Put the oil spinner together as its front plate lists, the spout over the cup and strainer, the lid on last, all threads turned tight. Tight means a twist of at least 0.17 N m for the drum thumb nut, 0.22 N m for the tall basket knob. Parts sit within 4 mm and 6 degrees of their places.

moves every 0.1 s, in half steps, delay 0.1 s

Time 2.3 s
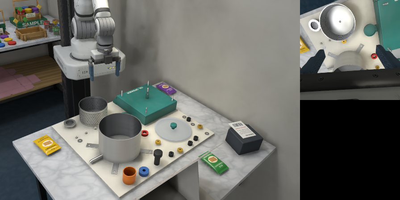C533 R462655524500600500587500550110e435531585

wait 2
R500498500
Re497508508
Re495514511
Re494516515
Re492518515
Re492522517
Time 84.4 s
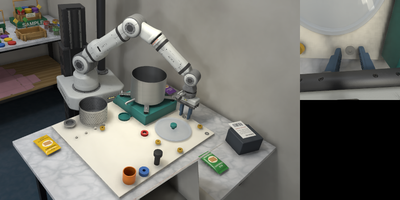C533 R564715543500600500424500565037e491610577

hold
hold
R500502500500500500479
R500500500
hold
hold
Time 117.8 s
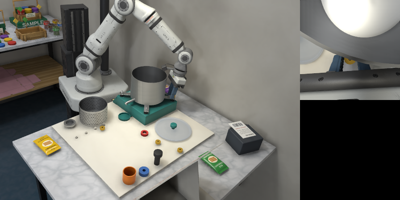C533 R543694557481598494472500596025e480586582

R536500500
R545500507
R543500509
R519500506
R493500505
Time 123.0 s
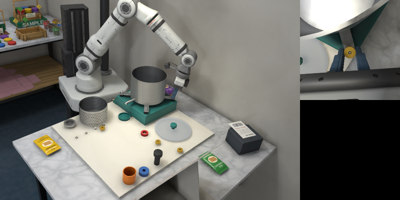C533 R547694558480598504522500598023e483588580

hold
hold
hold
R500496500
R500476498
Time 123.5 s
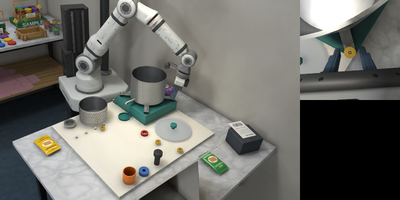C533 R547694558480598504522500598040e484588580

R501458492
R500450464500504500500
R502456430500508500500
R505476406500510500500
R506498396500512500500
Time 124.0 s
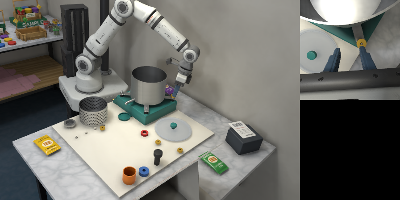C533 R548684547481598505525500597040e481587577

R506512394500512500500
R504518394500512500500
R504522396498510500500
R506526396498510500500
R506528396500512500500
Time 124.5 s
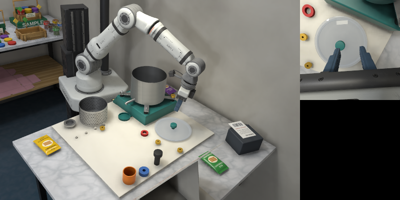C533 R549688520481598507535500594040e486595563

R504532396500512500500
R504536398498510500500
R506538400498510500500
R505540402498510500500
R505542406498510500500
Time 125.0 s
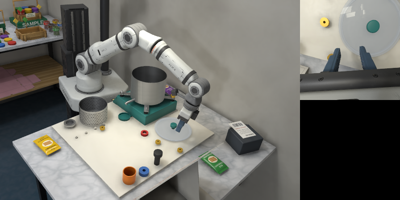C533 R550697492482598509545500589040e493611546

R503536420500508500500
R501528440500506500500
R502516468
R501504490498502500500
hold
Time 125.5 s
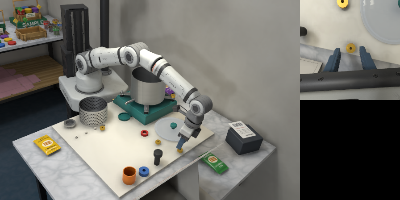C533 R551704476482598510550500587040e496628534

hold
hold
hold
R500516502
R502532502
R502542502
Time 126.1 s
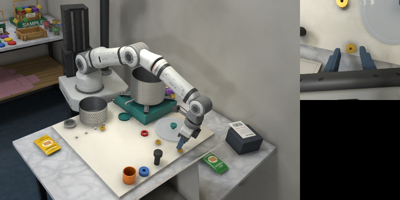C533 R551706477482598510550500587040e496628534

R500542500
R500532500
R500520500
hold
hold
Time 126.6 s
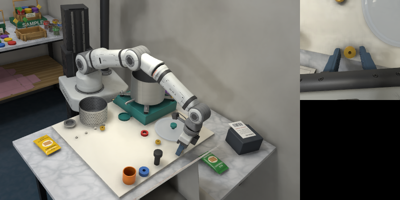C533 R551714477482598510550500587040e497632533

R500500500500500500478
R500498500
hold
hold
hold
hold
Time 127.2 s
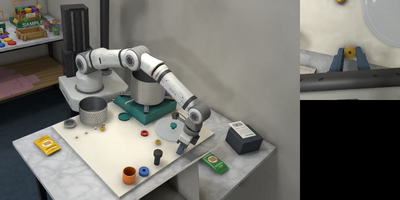C533 R551714477482598510550500587024e497632533

hold
R498498502500500500493
R498498502500500500504
R500498500
hold
hold
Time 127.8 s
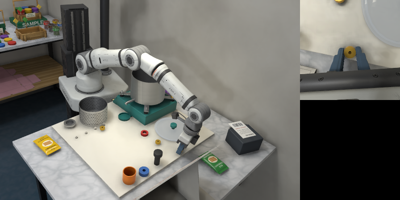C533 R551714477482598510550500587024e497631533

R493478509500502500500
R484458520500504500500
R467446542500508500500
R451450561500512500500
R441454572500516500500
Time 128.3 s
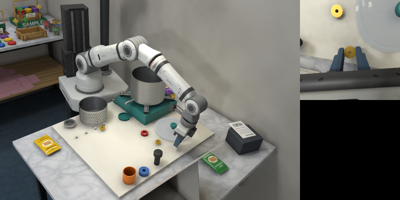C533 R547706483483598510554500584024e494622537

R439458575500516500500
R439460575502516500500
R439460575502516500500
R439460575500516500500
R439460575500516502500
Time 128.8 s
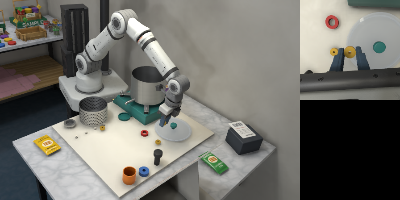C533 R531695503485598513565500576024e480598550

R439460575502516502500
R441462572502516500500
R451468561502512500500
R462476546500510500500
R481488524
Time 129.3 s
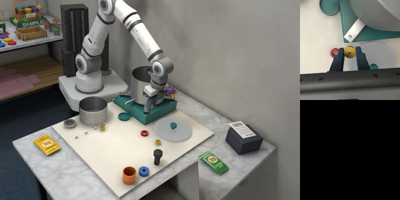C533 R516686521487598514575500566024e465583565

hold
hold
hold
R493508509
R486520518
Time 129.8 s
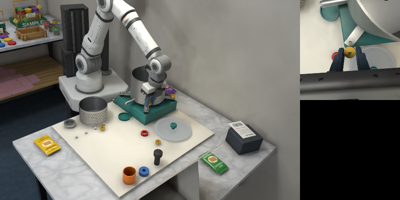C533 R514686523487598515576500565024e463581568

R488524517
R495520507
R500516500
R500512500
R500506500
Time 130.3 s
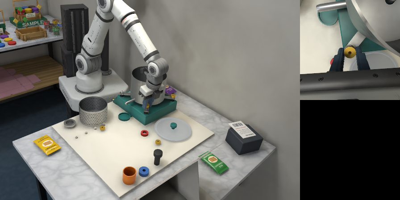C533 R512691525487598515576500565024e463581568

hold
hold
hold
R500504500
R500508500
R500510500500504500500
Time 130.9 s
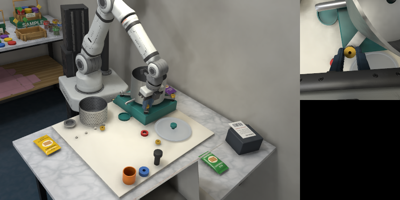C533 R512692525487598515576500565024e463581568

R500506500500508500500
R500502500500518500500
R500500500500528500500
R500500500500534500500
R500500500500532500500
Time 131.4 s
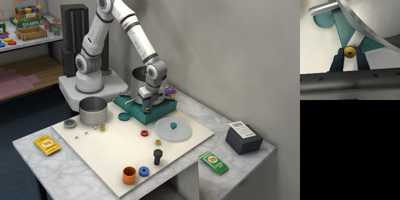C533 R512693525490598517585500552024e463582567

R500500500500520500500
hold
hold
R494498513500500500510
R490498521
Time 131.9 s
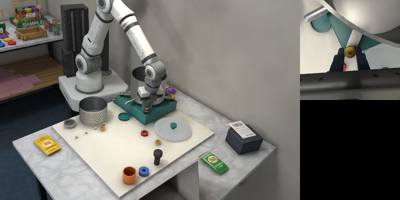C533 R512693525492598518591500542024e463582567

R488500517
R497498494
R508502469
R517500460500500500491
R517500474
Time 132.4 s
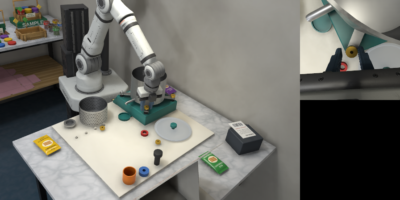C533 R512693524492598518591500542034e462581567

R513500493
R502500520500500500500
R491500539
R485500545
R484498536
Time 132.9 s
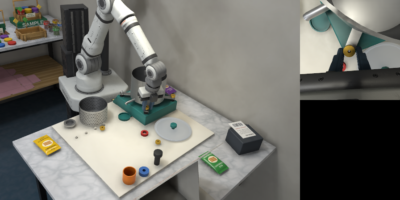C533 R512693526491598517591501542026e463582567

R490498513
R498500486
R508502465
R513502455
R514500463
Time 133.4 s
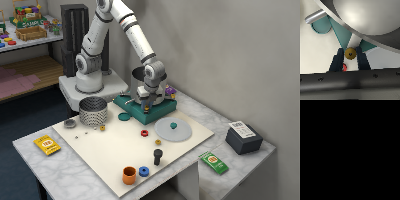C533 R512693525492598518591500542026e462581567

R510500483
R503500512
R494500536
R485498543
R483498540
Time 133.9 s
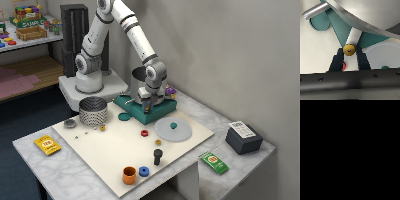C533 R513694525491598518591500542026e463582566

R490498519
R497498492
R506500466
R513502455
R515502461
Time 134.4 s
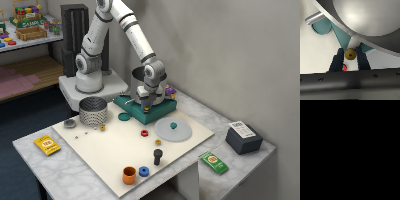C533 R512693525492598518591500542026e462581567

R511500477
R503500506
R496500532
R487500543
R483498542
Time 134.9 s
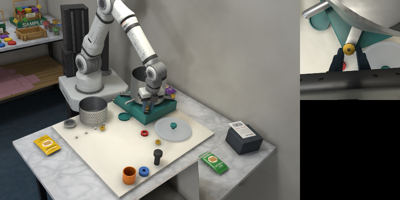C533 R513694525491598518591500542026e464582566

R489498525
R494498499
R503500470
R513500457
R515500457
